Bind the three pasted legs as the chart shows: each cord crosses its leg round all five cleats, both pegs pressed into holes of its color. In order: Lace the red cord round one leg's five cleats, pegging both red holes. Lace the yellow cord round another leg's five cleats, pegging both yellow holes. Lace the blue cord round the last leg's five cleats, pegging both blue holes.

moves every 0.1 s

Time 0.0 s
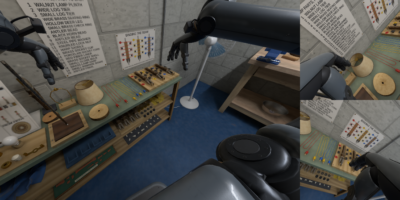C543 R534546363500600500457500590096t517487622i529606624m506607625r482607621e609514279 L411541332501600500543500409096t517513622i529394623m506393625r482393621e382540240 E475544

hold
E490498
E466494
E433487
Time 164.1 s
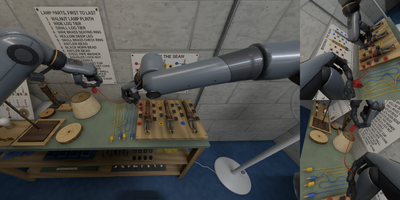C540 R480576335499600500419499559000t515542607i524549609m506545563r486543556e585510292 L437555343493596527413507451000t518461607i524448608m506455564r486457556e379560258 E500540

R501486499
R501495500 L501501500499500500500
hold
hold
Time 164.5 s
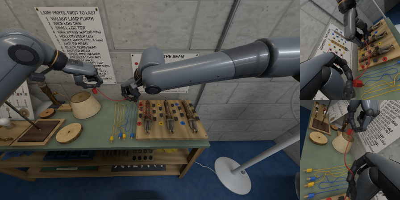C540 R480572334499600500419499559000t515542607i524549609m506545563r486543556e585509291 L438556342493596526413506451000t518461607i524448608m506455564r486457556e379560258 E500540

hold
hold
hold
hold
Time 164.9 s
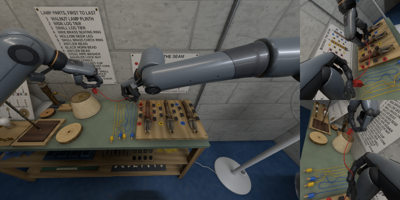C540 R480572334499600500419499559000t515542607i524549609m506545563r486543556e585509291 L438556342493596526413506451000t518461607i524448608m506455564r486457556e379560258 E500540

hold
R501508499499497500500e500501501 L502507500499500500500
R503518497498495500500e502506503 L504517501
R506529495497493500500e505512505 L506528502498500499500
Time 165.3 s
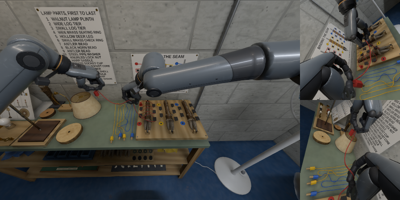C540 R480576334499600499417500556000t515542607i524549609m506545563r486543556e585510292 L439559342493597525413506451000t518461607i524448608m506455564r486457556e379561257 E500540

R508537493496491500500e506517506 L508535502497500499500
R508538491495490501500e507518506 L511539502497501499500
R508537488496490501500 L512538501497501499500
R508535485496490501500 L514536500497500499500
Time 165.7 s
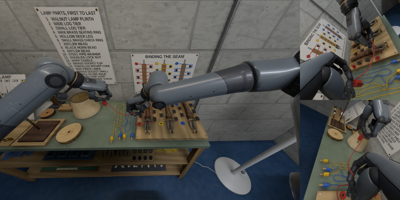C540 R484594329499600492409503542000t515542607i524549609m506545563r486543556e588518294 L443578343494598520413505451000t518461607i524448608m506455564r486457556e380567256 E500540

R507534482496490500500 L517534499496500499500
R507532479496491500500 L523531499496500499500
R507530478496491501500e504513502 L528527498497500499500i499506497
R507527477496491501500 L531524497497500499500
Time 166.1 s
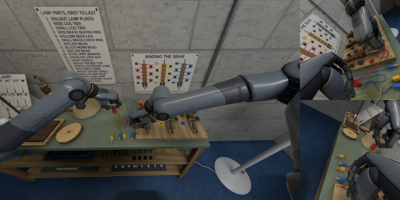C540 R487607319500599486404504528000t515542607i524549609m506545563r486543556e590524295 L454591343496599514413503451000t518461607i524449608m506455564r486457556e383572258 E500540

R507526475496491500500 L533522497497500499500
R507526474496491500500 L533521497497501499500t500494497
R507525476496491501500 L532520496497501498500
R505521480497493501500 L527516497
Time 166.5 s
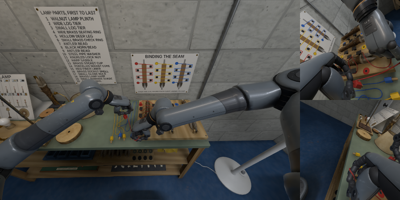C540 R490617310501598481401504517000t515542607i524549609m506545563r486543556e592530296 L467599341497600509412502452000t518461608i524449609m506455564r486457556e388578264 E500540

R503515486498495500500 L519511498499500499500
R502507492499497500500 L509506498
R501502497499499500500 L503502499
R500500500
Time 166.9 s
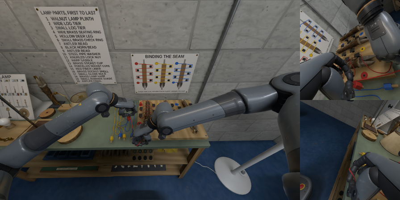C540 R491621306502598479401504512000t515542607i524549609m506545563r486543556e593533296 L472602341498600508413502452000t517461607i524449608m506455564r486457556e390580267 E500540

hold
hold
hold
hold
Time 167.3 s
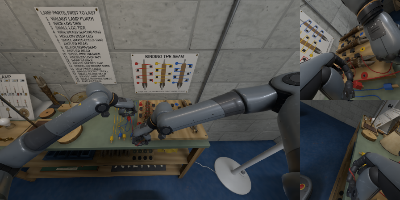C540 R491621306502598479401504512000t515542607i524549609m506545563r486543556e593533297 L472602341498600508413502452000t517461607i524449608m506455564r486457556e390580266 E500540

hold
Rt502499505i500500504m500500502r500500502
Rt497475516i502526517m500500506r500499505
Rt502450515i504546517m500498508r500498509
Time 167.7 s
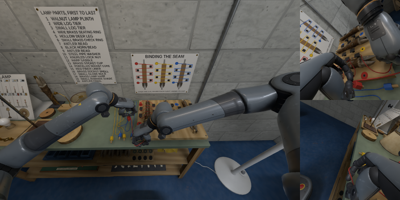C540 R491621306502598479401504512000t515537614i524554616m506545565r487542558e593533297 L472602341498600508413502452000t517461607i524449608m506455564r486457556e390580266 E500540

Rt501452508i505550508m500499508r500498508
Rt504470500i503532498m500500506
Rt502486497i502514497r500500503
Rr500500501
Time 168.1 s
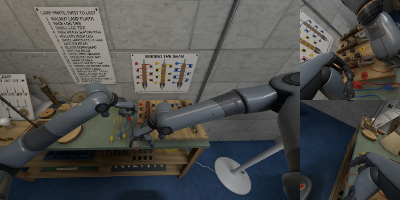C540 R491621306502598479401504512067t517490623i529603624m506544574r487540566e593533297 L472602341498600508413502452000t517461607i524449608m506455564r486457556e390580266 E500540

Rt500497499m500500501
hold
R500499501t499502500i499493501
R501496504t500508502i499488501
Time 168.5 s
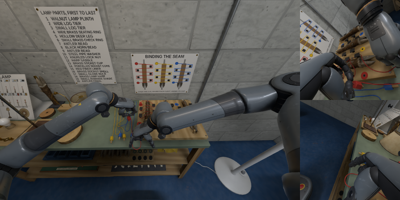C540 R491621306502598479401504512067t517489622i529601625m506544575r487540567e593533297 L472602341498600508413502452000t517461607i524449608m506455564r486457556e390580266 E500540

R502493508t500513501i499486499e500495499
R503488513t500515499i499488495
R505483516t500513494i499488488
R507480517t500512488i499488486
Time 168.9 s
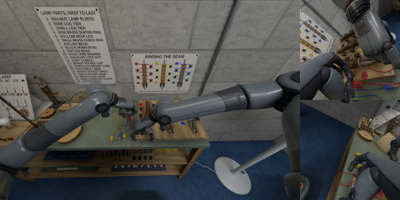C540 R493615312502598480401504512040t517506620i527582617m506544575r487540567e594532296 L472602341498600508413502452000t517461607i524449608m506455564r486457556e390580266 E500540

R509477517t500512486i499490489
R512475516t500511490i499490495 L501501500502497502500
R515474516t500510495i499490499 L503502500504494503500
R520475518501502500500t500509498i499488500e514491487 L505503500507491505500
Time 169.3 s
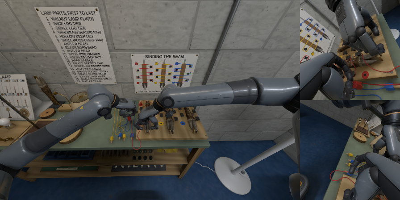C540 R497606319502598480401504512022t517518608i526571609m506544575r487540567e598530292 L472603341495599511415502448000t517461607i524449608m506455564r486457556e390581266 E500540

R526476519503505500500t500511499i499490500e515489484 L507504501509488507500
R533479522505508500500i499495500e520490479 L508504501510487507500
R539482524506510499500t500506500i500497500e522492476 L508504501510487507500
R541484525506511499500t500502500e521493475 L508504502510487507500
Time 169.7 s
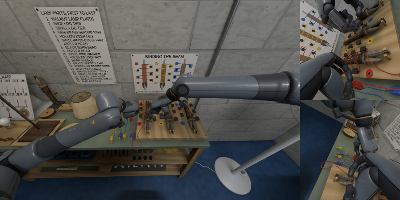C540 R513596330500599488403503525006t517530608i525561609m506544575r487540567e606526283 L475605342480595523428502431000t517461607i524449608m506455564r486457556e393584268 E500540

R541484524506511499500t500496500i500496499m500500499r500500499e519494475 L508504502511487507500
R540484525507510499500t500498500i500499500m500499500r500499500e517495476 L507505501511487507500
R538484524507510499500t500501500m500500501r500500501e514497478 L506505501510487507500
R532487520505509500500t500503499i500499499m500500499r500500499e510498483 L506505501510487508500
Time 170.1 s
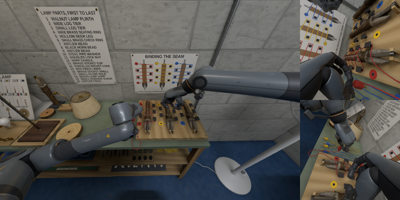C540 R530589341499600497408500540006t517529608i525560609m506543575r487540567e614523273 L477607343464588532442506419000t517461607i524449608m506455564r486457556e400588272 E500540

R523491514504506500500t500502500i500501500m500501500r500501500 L507506502510487508500
R512495507i500500499 L507507502510487507500
R503499502501501499500t500502501i500501501m500500501r500500501 L506509501509488507500
R499500500t500502500 L505509501507491505500
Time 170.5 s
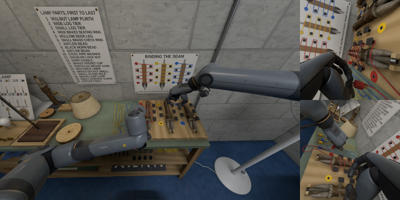C540 R534587344500600500410500544005t517531608i525560609m506544575r487541567e616523270 L480610344449579535457513410000t517461607i524449608m506455564r486457556e409593278 E500540

R499500500 L503509500504495503500
L501505500502498502500
hold
hold
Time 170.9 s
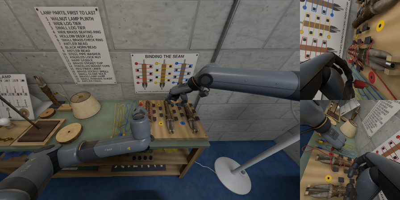C540 R534587344500600500410500544004t517532608i525560609m506544575r487540567e616523270 L480611344446576536460514410000t517461607i524449608m506455564r486457556e411594279 E500540

L500500500
hold
L500501500
Le499497501
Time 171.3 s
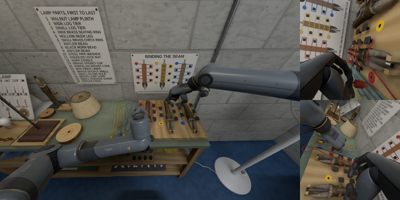C540 R534587344500600500410500544004t517532608i525560609m506544575r487540567e616523270 L480612344446576536460514410000t517461607i524449608m506455564r486457556e411594279 E500540

hold
R501500500
hold
hold
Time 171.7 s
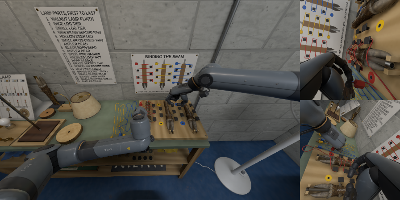C540 R535588344500600500410500544004t517532608i525560609m506544575r487540567e616523270 L480612344446576536460514410000t517461607i524449608m506455564r486457556e411593279 E500540

R499499500 L502500500
L504501500
L507501500
L509501501
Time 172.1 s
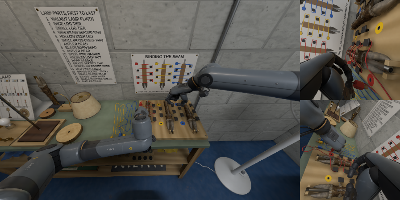C540 R534587344500600500410500544004t517532608i525560609m506544575r487540567e616523270 L483612344446576536460514410000t517461607i524449608m506455564r486457556e413594280 E500540

L510502501
L509502501
L504502501
L500501502
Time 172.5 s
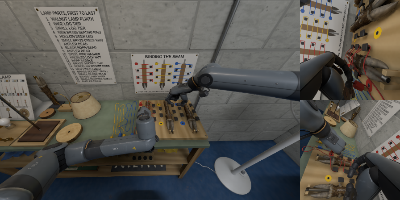C540 R534587344500600500410500544004t517532608i525560609m506544575r487540567e616523270 L485613345446576536460514410000t517461607i524449608m506455564r486457556e416595281 E500540

L499501502
L499501502
L499502502
L499502502
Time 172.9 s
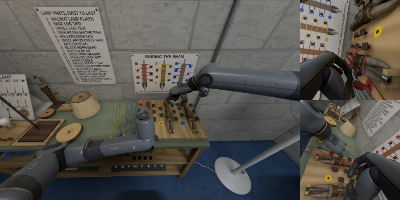C540 R534587344500600500410500544004t517532608i525560609m506544575r487540567e616523270 L485614346446576536460514410000t517461607i524449608m506455564r486457556e415595281 E500540

L499501502
L499501502
L499502502
L499502502
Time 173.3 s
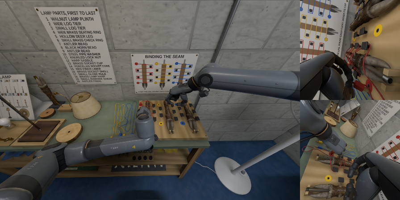C540 R534587344500600500410500544004t517532608i525560609m506544575r487540567e616523270 L484615347446576536460514410000t517461607i524449608m506455564r486457556e415595281 E500540

L499502501
L499503500
L500503500
L500502500500500499500
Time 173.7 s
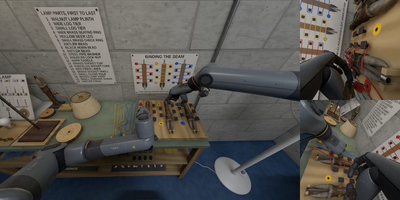C540 R534587344500600500410500544004t517532608i525560609m506544575r487540567e616523270 L484616347447577536460514410000t517461607i524449608m506455564r486457556e415595280 E500540

L498501500498500497500
L495500499496500494500
L494500499493499490500
L495499501492499487500
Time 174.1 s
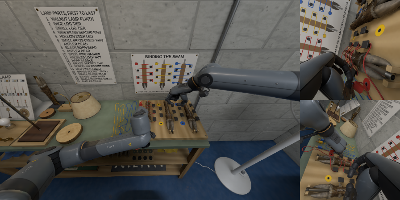C540 R534587344500600500410500544004t517532608i525560609m506544575r487540567e616523270 L483616347454583531461513409000t517461607i524449608m506455564r486457556e413595278 E500540

L496500501492500489500
L498500501494500492500e493499496
L499500500
L500499500500500498500
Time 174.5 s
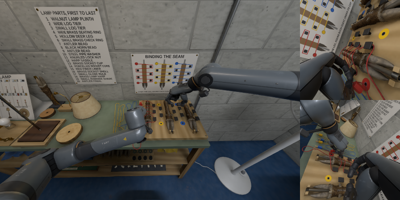C540 R534587344500600500410500544004t517532608i525560609m506544575r487540567e616523270 L482616347465591523463509408000t517461607i524450608m506455564r486457556e410596276 E500540

hold
L499500500500500500500
hold
L500500500
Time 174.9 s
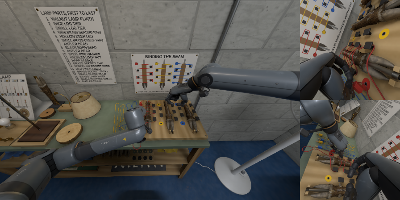C540 R534587344500600500410500544004t517532608i525560609m506544575r487540567e616523270 L482617347465591524463510408000t517461607i524450608m506455564r486457556e410596276 E500540

hold
hold
L500496500
L500492500
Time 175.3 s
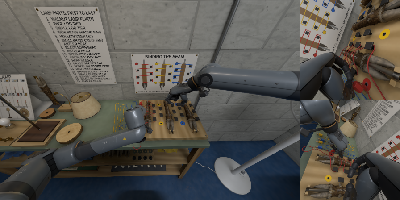C540 R534587344500600500410500544004t517532608i525560609m506544575r487540567e616523270 L482615347465591524463510408000t517461607i524450608m506455564r486457556e410595276 E500540

L500488500
L500486500
L500484500
L500483500
